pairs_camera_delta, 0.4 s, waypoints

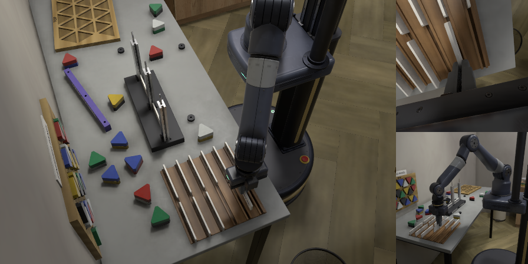R 136 170 1194, 1 58 82, 94 -29 19, 4. Base. Camera 1167, -1 -57 -82

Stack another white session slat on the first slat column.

position x=+7 y=-109 z=-30 rotation rx=+0.4 ry=+14.3 rz=+20.5 grip=-4 | base forward=+0 left=+0 turn_left=+0.0
